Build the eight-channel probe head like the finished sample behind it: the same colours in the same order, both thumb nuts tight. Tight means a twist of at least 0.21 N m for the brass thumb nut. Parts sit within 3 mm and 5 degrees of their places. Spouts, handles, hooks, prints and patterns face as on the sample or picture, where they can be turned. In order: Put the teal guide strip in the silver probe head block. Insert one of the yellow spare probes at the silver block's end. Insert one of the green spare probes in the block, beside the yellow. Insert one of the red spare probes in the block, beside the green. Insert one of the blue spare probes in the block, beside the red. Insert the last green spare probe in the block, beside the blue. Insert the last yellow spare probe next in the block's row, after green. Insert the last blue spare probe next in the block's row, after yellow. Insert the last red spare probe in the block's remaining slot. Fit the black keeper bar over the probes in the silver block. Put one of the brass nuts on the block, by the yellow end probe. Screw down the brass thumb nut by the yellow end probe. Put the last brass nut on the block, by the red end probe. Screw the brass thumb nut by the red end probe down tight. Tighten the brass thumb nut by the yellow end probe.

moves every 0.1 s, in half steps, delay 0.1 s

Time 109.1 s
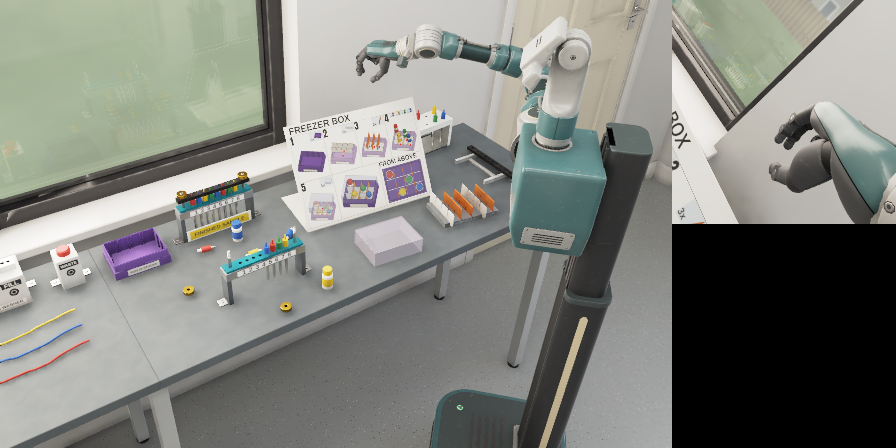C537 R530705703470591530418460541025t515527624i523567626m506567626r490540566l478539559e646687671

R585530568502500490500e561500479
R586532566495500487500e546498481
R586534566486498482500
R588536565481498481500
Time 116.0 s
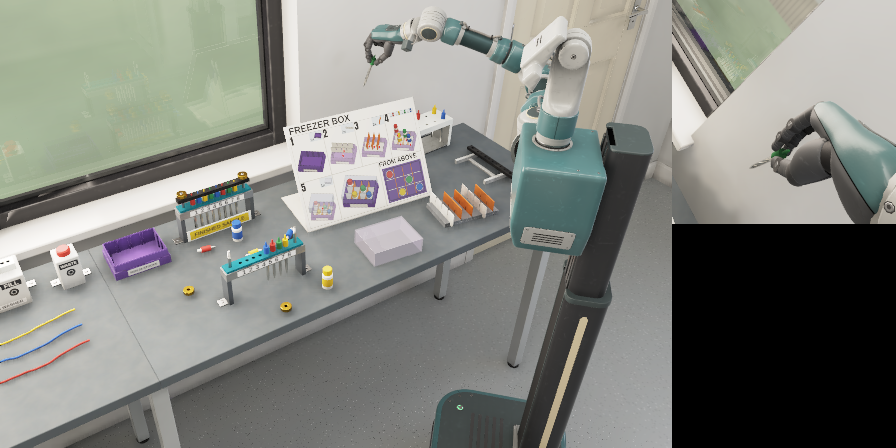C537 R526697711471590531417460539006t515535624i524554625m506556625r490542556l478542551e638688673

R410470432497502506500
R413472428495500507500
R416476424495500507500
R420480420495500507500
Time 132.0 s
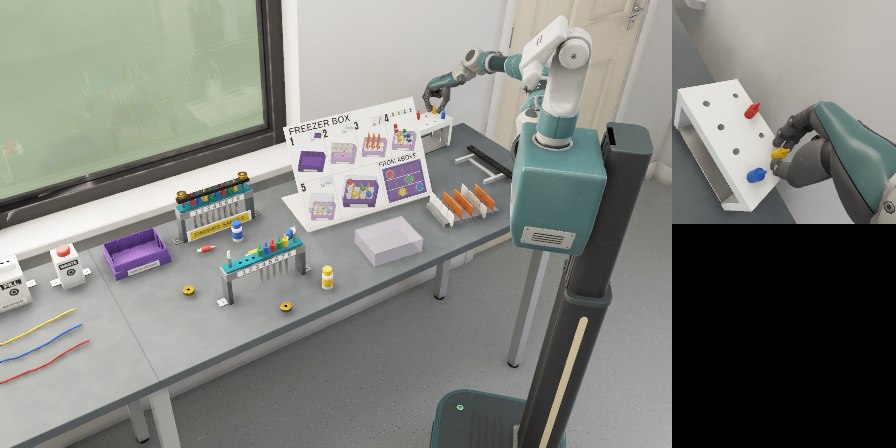C537 R586759756493600504410492543011t515533624i524558626m506560625r490540566l479539559e642690672

Rt500505500i500494500m500495500
Rt500500499i499494500m500499500
Rt501505498i499497498m500498498
Rt501511496i498496497m500495497r500500497l500500498
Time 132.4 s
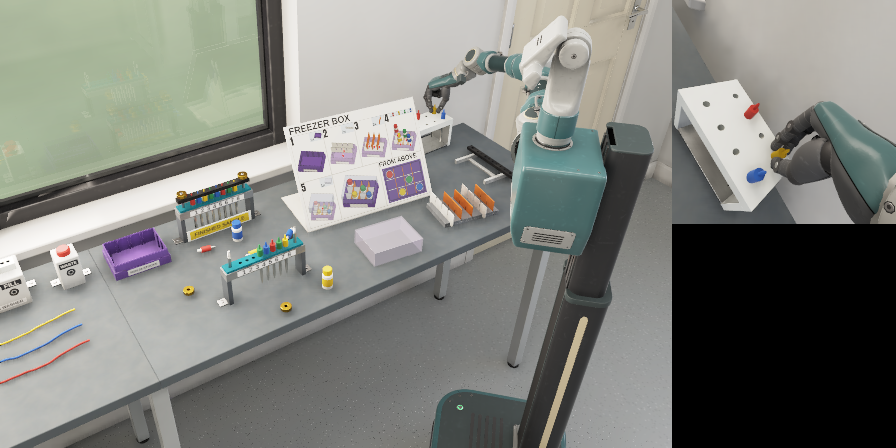C537 R586759756493600504410492543007t515534624i524553626m506558626r490540566l479539559e642690672

R500494496t502514495m500494497l501500497
R500480496t501511497i499497499m500496498r500500497
R502462495t501509498m500495498r500500497l501501497
R502436495r500500497
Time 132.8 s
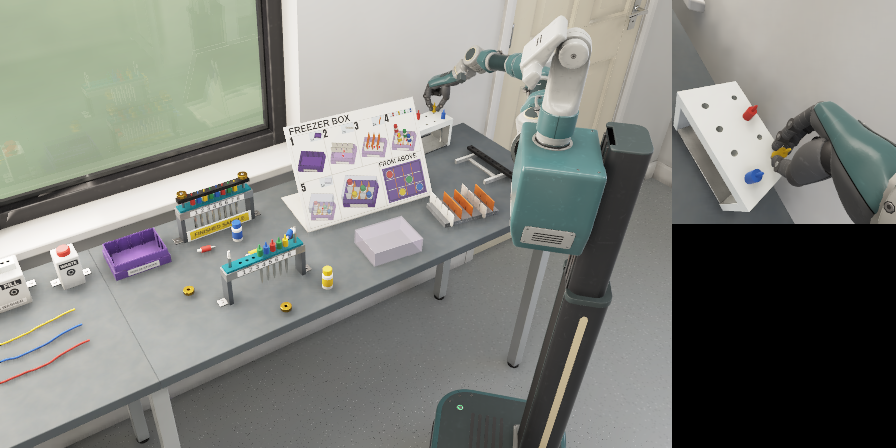C537 R586756756493600504410492544005t515536624i524555625m506558625r490540562l479539556e643690672

R500416496r500500497l500500498
R500406496r500500497l500500498
R499404494
R492400488t500509497r500501498l500501498e500502500
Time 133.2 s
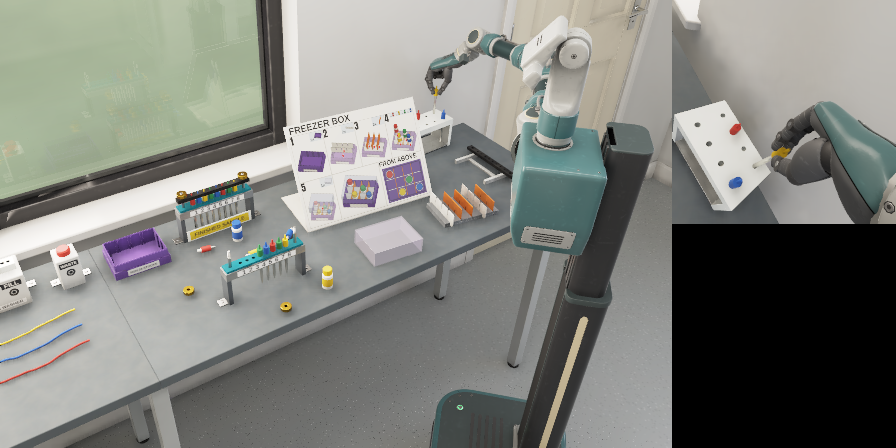C537 R586738756493600504410492544006t515536624i524555626m507558625r491540559l479540553e647687671

R484396481
R466402466501500502500
R449414450503500501500r499501498l500501499
R436428437508500503500
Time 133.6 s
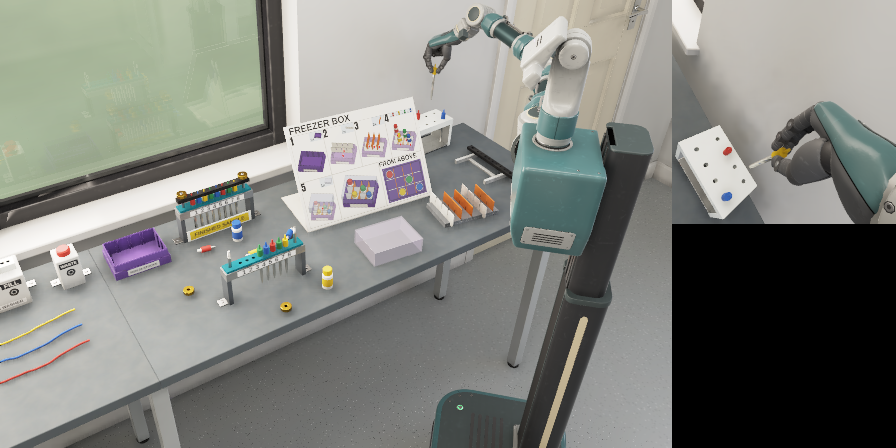C537 R580719750492600504411491544005t515536624i524555626m507558625r490541557l479541552e649687670

R429442429513500504500
R426454423520502508500r500502499l500500499
R425458420524502512500
R425460417526502516500e526498489
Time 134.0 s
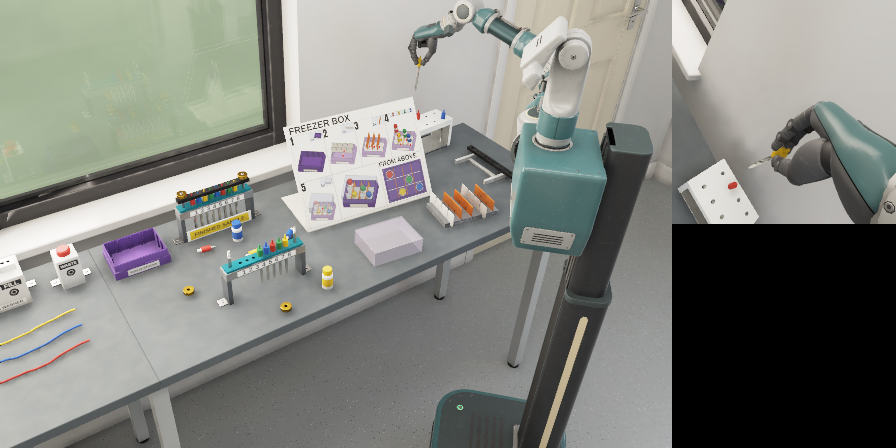C537 R564708736488598518412481543005t515536624i524555626m507558625r490543556l478542551e655685668

R425462417525500518500e513504495
R425464417520500517500
R426466419513500516500
R426468419506500512500
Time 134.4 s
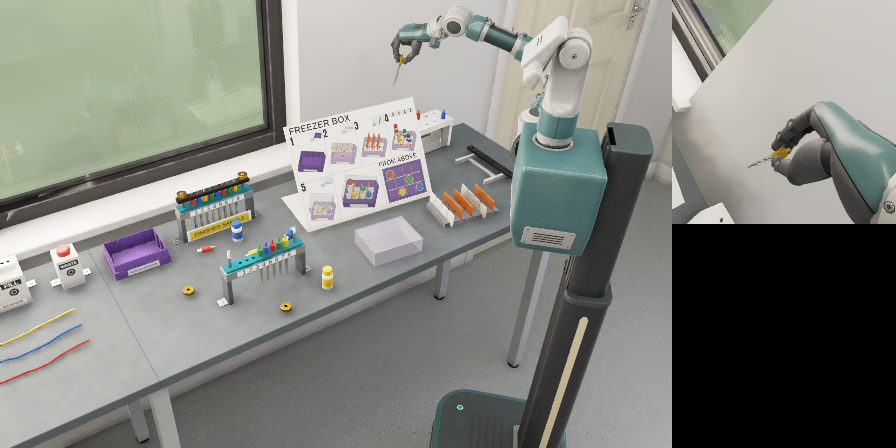C537 R548700720477592532415465540005t515536624i524555626m507558625r490543556l478542551e655686668

R426468419501500511500
R426468419496500509500
R427470416495500507500
R429474415495500507500
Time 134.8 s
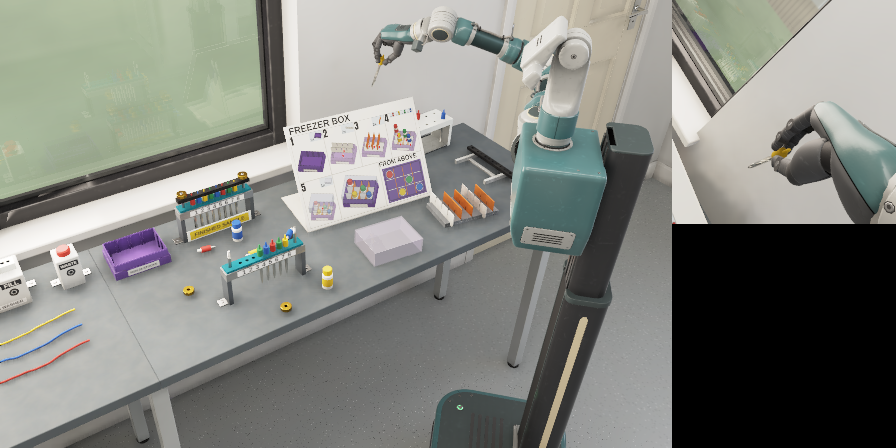C537 R533694703471591531418460540005t515536624i524555626m507558625r490543556l478542551e645687671

R431476414495500507500
R431478414494500505500
R432482412494500505500
R432486409494500505500
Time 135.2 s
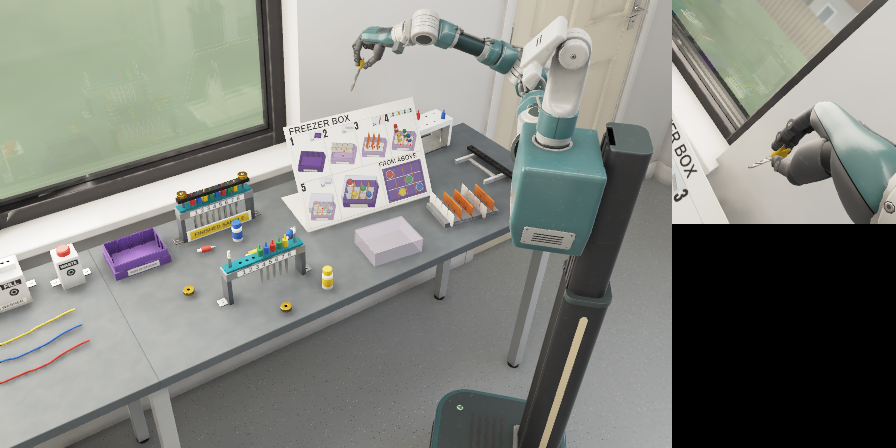C537 R517690686467591527419458542005t515536624i524555626m507558625r490543556l478542551e629689675

R436488407494500505500
R438490406494500505500
R440494405494500505500e416502494
R440500405492500506500e417500491
